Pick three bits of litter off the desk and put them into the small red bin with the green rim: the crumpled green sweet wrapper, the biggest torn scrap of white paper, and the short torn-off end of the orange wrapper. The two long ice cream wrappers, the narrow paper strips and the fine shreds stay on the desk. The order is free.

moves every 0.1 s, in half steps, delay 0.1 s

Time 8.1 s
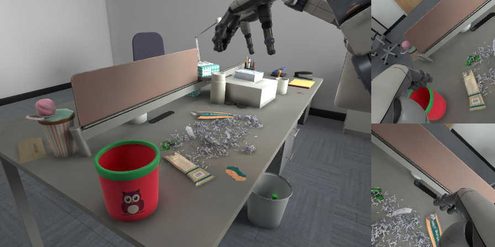C525 R545530473500600501416500555096t515488623i521606624m504606625r487607622l472604602e609489514 L536520396500600500584500445096t515512623i521394624m504394625r487393622l472396602e578519341

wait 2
L499502502
L497504505500502500500
L495508509501504498500
L493510512501506498500
L492512516501508498500e492506505
L491514518501508498500e489510507
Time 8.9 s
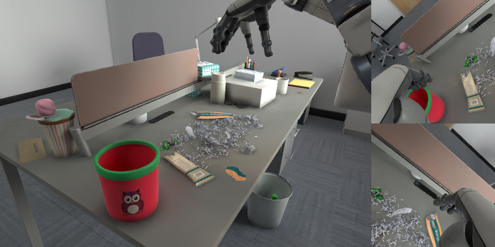C525 R545530473500600501416500555096t515488623i521606624m504606625r487607622l472604602e609489514 L535521398501600500582499443096t515512623i521394624m504394625r487393622l472396602e578519342

L490516520502510501500e491508506
L488520523502512501500e491508506
L489522526501512498500e489508507
L487522529503512499500e491502506
L488524530503512499500e491502506
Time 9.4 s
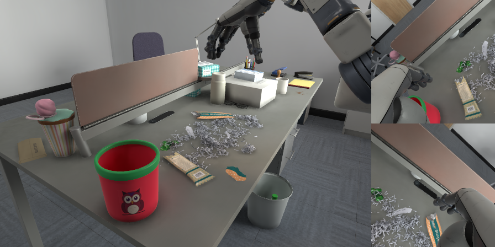C525 R545531473500600501416500555096t515488623i521606624m504606625r487607622l472604602e609489514 L532527404502600501576499435096t515512623i521394624m504394625r487393622l472396602e574521343

L490526531500514500500e489506507
L490526531500514500500e489502507
L490526531502514501500e491502506
L492530532502514501500e491506506
L493528531500514500500e488504509
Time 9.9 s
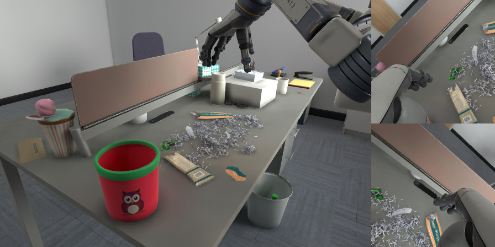C525 R545530473500600501416500555096t515488623i521606624m504606625r487607622l472604602e609489514 L529534413502600502566500425096t515512623i521394624m504394625r487393622l472396602e572521345

L494528529500514500500e488502509
L495528527500512500500e492500505
L495528523499512502500e490504508
L496526521499510502500e491504506
L496526521499510502500e491502506
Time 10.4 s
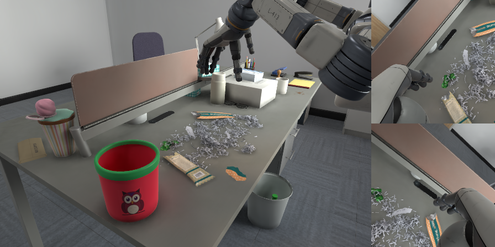C525 R545531473500600501416500555096t515488623i521606624m504606625r487607622l472604602e609489514 L527542422502600501555499417096t515512623i521394624m504394625r487393622l472396602e568522348

L497522517499508502500
L498520515502508501500e496502502
L499518513502508501500e495504504
L498516511499506502500e495502504
L499512506499504502500
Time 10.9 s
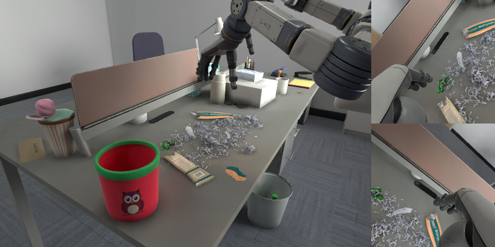C525 R545531473500600501416500555096t515488623i521606624m504606625r487607622l472604602e609490513 L527547426501600500549500413096t515512623i521394624m504394625r487393622l472396602e567521349

L500510504
L500508504500502500500
hold
hold
hold
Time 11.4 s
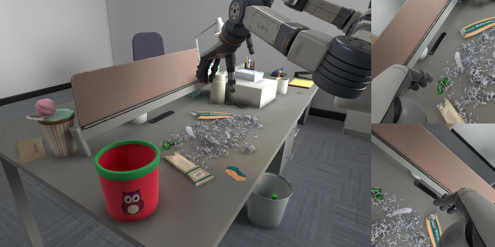C525 R545530473500600501416500555096t515488623i521606624m504606625r487607622l472604602e609489514 L527550427500600500547500411096t515512623i521394624m504394625r487393622l472396602e567521349

R500486500 L495508511t500490501i500510501m500511500r500511500l500508504e488506512
R500472500 L492514524500502500500t500489501i500512501m500512500r500512500l500509505e479528522
R500466500 L490516531500504500500t500486501i500513500m500512500r500512500e473544533
R500464500 L488520535500504500500t500488500i500511500m500512500r500512500l501507503
R500450500 L481530554500506500500t500488500i500512500m500512500r500512500l501509503
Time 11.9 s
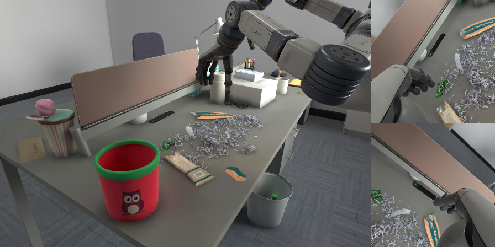C525 R545526473500600501416500555096t515488623i521606624m504606625r487607622l472604602e609487513 L525552432500600500545499411079t515500624i521407625m504406625r488405622l472404607e563526353

R500438500 L477540575500510500500t500488500i500512500m500512500r500512500l501510502
R499440502 L474548587500510500500t500492500i500504500m500502500r500506500l500508501
R497452501 L472550591502510501500t502471494i500514498m500507498r500505500l500507500
R500476500 L472550591502510501500t500498500i500502500m500504500l500504500
L472550591502510501500t501482496i500512498m500509499
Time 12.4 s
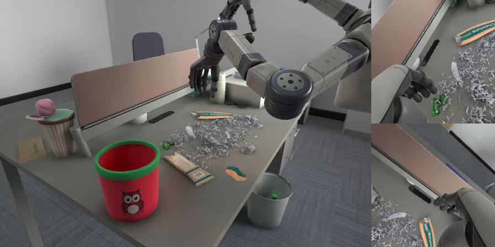C525 R545511473500600501416500555096t515488623i521606624m504606625r487607622l472604602e611481509 L519563452501600499537499407045t515480624i521422625m504419625r488420622l473417610e553541374

R500500500 L470550590502510501500t499512502i500495501m500500501
L471550588502510501500
L471550588502510501500
L471548588502510501500
L473546582502510501500
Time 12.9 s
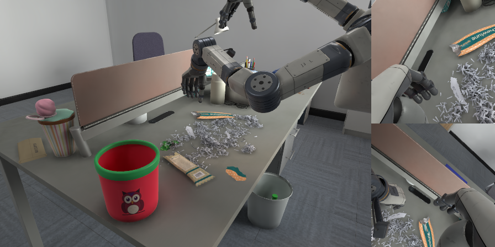C525 R545510473500600501416500555096t515488623i521606624m504606625r487607622l472604602e611480509 L511577480501600499526499403046t515483624i521422626m504422625r488422622l473419609e549546404

L476540570502508501500
R500500500 L480534556502506501500
L484526542
L492514521
L497504505502500501500
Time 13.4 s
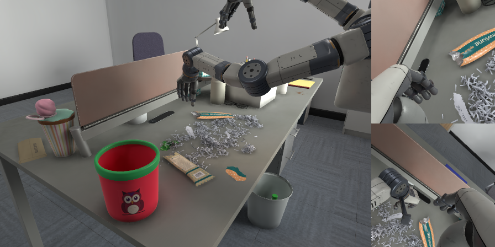C525 R545510473500600501416500555096t515488623i521606624m504606625r487607622l472604602e611480509 L507586495501600499520499402047t515484624i521422626m504422625r488422622l473419609e550543420

hold
hold
R500502500 L500502500
R500510500e500510500 L500512500e500510500
R500526500e500526500 L500526500e500524500
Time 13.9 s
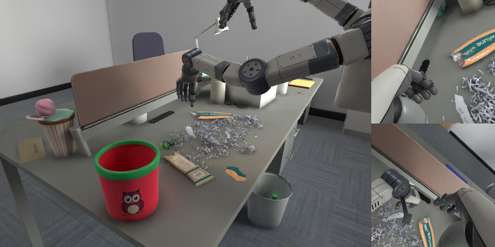C525 R545511473500600501416500555096t515488623i521606624m504606625r487607622l472604602e611480509 L506587496500600500520500402047t515484624i521422626m504422625r488422622l473419609e551543421

R499540502e499540502 L500542500e500538500
R499550502e500546504 L500550500e502544501
R500548500e501542503 L500546500e502542501
R501542498e500540500 L500542500e500540500
R501538498e500540500 L500538500e500538500
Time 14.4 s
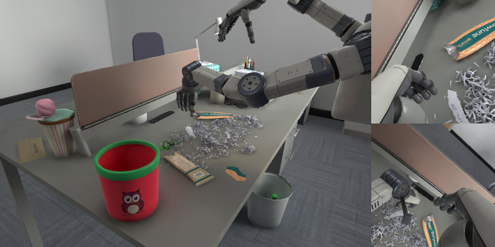C525 R545523473500600501416500555096t515488623i521606624m504606625r487607622l472604602e611490509 L506599496500600500520500402047t515484624i521422626m504422625r488422622l473419609e551552421

R500538500e500540500 L498538499e500538500
R500532500e501536498 L498532499e498536499
R500520500e502528497 L500518500e497530498
hold
L500500500
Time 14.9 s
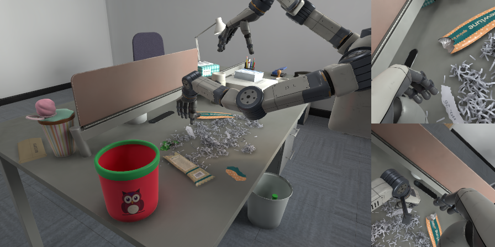C525 R545531473500600501416500555096t515488623i521606624m504606625r487607622l472604602e611500509 L506607496500600500520500402047t515484624i521422626m504422625r488422622l473419609e551562421

hold
hold
hold
L501516503
R500500500 L501546506500502500500
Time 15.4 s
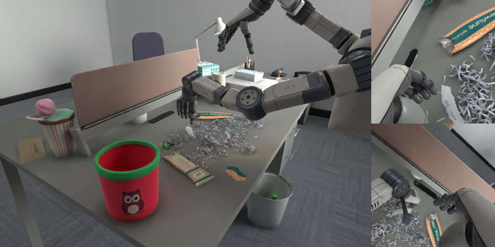C525 R545530473500600501416500555096t515488623i521606624m504606625r487607622l472604602e611500509 L506607496500600500520500402047t515484624i521422626m504422625r488422622l473419609e550563421

L501562506500504500500
L500560507500504500500
L500548507
L501536506
L501524503
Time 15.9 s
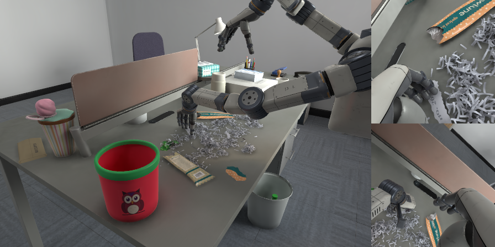C525 R545530473500600501416500555096t515488623i521606624m504606625r487607622l472604602e611500509 L507621498500600500517500402046t515484624i521423625m504422625r488422622l473419609e554565426

L501522498
L500520496
L501518494
L501516494i500498500
L501514494t500497500
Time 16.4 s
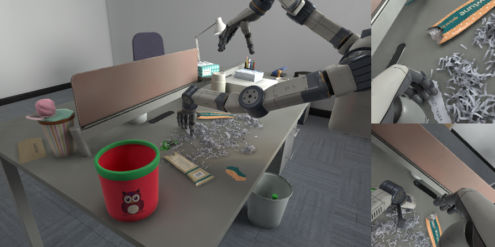C525 R546530473500600501416500555096t515488623i521606624m504606625r487607622l472604602e611500509 L506621499500600500517500401047t515485624i521423625m504423625r488422622l473419609e554564428

Lm500498501
hold
hold
hold
Li500499500
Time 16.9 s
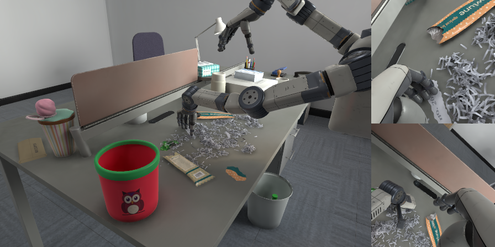C525 R546530473500600501416500555096t515488623i521606624m504606625r487607622l472604602e611500509 L506621498500600500517500401048t515485624i521422625m504423625r488422622l473419609e554564427

hold
hold
Lt500496500i500501500m500501500r500502500l500501500
L502512497t500494500i500505500m500504500r500505500l500504500
Lt500495500r500505500
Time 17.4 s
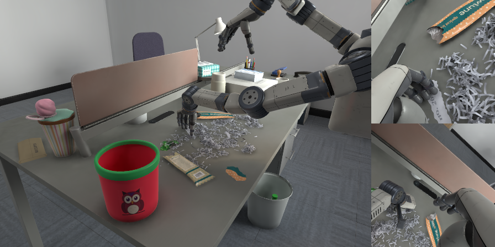C525 R546530473500600501416500555096t515488623i521606624m504606625r487607622l472604602e611500509 L506621498500600500517500401047t515485624i521422625m504423625r488423622l473420609e554564427

L501512498498500499500t500495500i500505500m500505500r500505500l500504500
Lt500495500i500505500m500504500r500505500l500504500
L500512496m500504500r500505500
Lt501500500i500505500m500504500r500505500l500504500
Lt500501500i500505500m500504500r500505500l500504500
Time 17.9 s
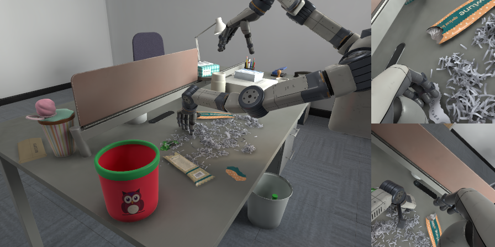C525 R546530473500600501416500555096t515488623i521606624m504606625r487607622l472604602e611500509 L506621499500600500517500401037t515482624i521429625m504430625r488431622l473426609e554564428

Lt500501500i500505500m500504500r500505500l500504500
Li500505500m500504500r500505500l500505500
Li500505500m500504500r500505500l500505500
Li500505500m500504500r500505500l500505500
Li500505500m500504500r500505500l500506500
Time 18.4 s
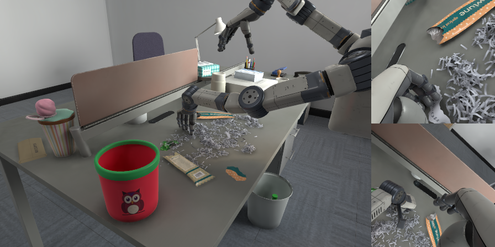C525 R546530473500600501416500555096t515488623i521606624m504606625r487607622l472604602e611500509 L506621499500600500517500401032t515483624i521435626m504436625r488439622l473434610e554564428

L501512494i500506500m500504500r500505500l500506500
Li500506500m500505500r500505500l500506500
Li500506500m500505500r500506500l500506500
Li500506500m500505500r500506500l500506500
Li500507499m500505500r500506500l500506500
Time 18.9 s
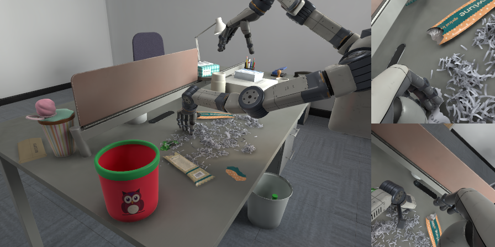C525 R546530473500600501416500555096t515488623i521606624m504606625r487607622l472604602e611500509 L507621499500600501517501401026t515483624i521442626m504443625r488447622l472443610e554564427

Li500507499m500505500r500505500l500506500
Li500506499m500505500l500505499
Li500505500m500504500
L500502493i500504499m500504500
L501488491t500493500i499500500m500499500
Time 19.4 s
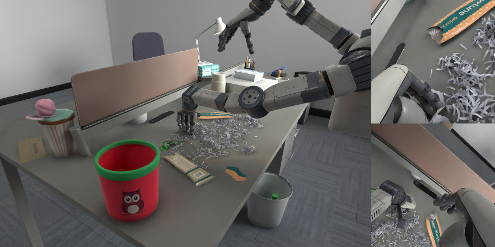C525 R546530473500600501416500555096t515488623i521606624m504606625r487607622l472604602e611500509 L507621499500600500517500401016t515481624i521451625m504451625r487453622l472451609e554564427

L499468490t501483497i499504498m500502499
L500450488t502474495i499508497m500504498
L500444486t502475493i499512495m500507497
L498444487
L500460493t502483494i499512494m501504499
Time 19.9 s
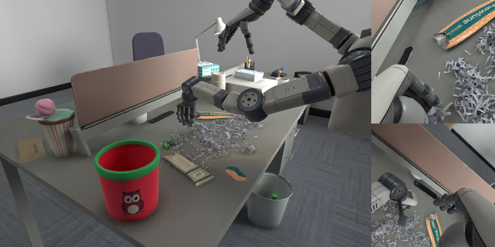C525 R545530473500600501416500555096t515488623i521606624m504606625r487607622l472604602e611500509 L506609495500600499517499402000t515466623i520453624m504456623r488453622l472451609e551564420

L500480496t502482494
hold
hold
hold
hold
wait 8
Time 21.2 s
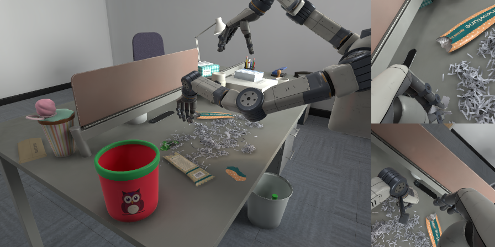C525 R545530473500600501416500555096t515488623i521606624m504606625r487607622l472604602e611500509 L506606494500600499517499402000t517465623i522453625m505456624r488453622l472451609e550563420

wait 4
L498498496
L491488476500492500500
L482474453500484500500
L473466434500478500500
L470462423498474499500
L468456415500470500500
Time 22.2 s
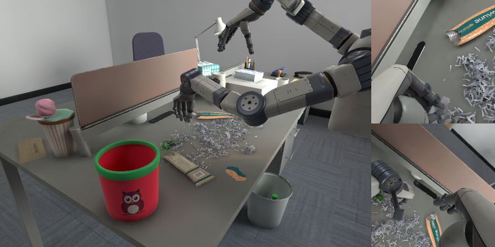C525 R545530473500600501416500555096t515488623i521606624m504606625r487607622l472604602e611500509 L503601485500600499528499404000t517465623i522453625m505456624r488453622l472451609e549564411

L468454412500470500500
L466454411500470500500
L466454411498470499500
L466454411498472499500
L465452412500472500500
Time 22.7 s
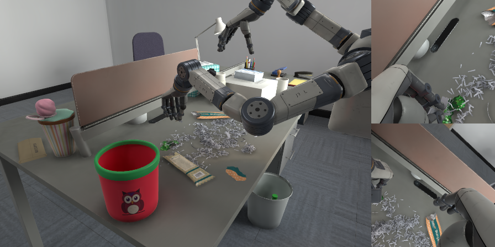C525 R545530473500600501416500555096t515488623i521606624m504606625r487607622l472604602e611500509 L493589461500600499554499416000t516465623i523453625m505456624r488453622l472451609e547562393

L465454412500470500500
L466454413500470500500
L468456412500472500500
L465456408500470500500
L463462407498470499500e502466466
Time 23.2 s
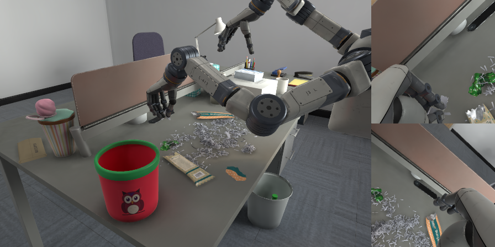C525 R545530473500600501416500555096t515488623i521606624m504606625r487607622l472604602e611500509 L484576437500600500575500434000t516464623i523453625m505456624r488453622l472451609e548556381

L463468407497470501500e505472470
L463476407499470502500i497512495e506480475
L465484405500470500500
L460492400500470500500
L461506403500470500500t502482493i498513494
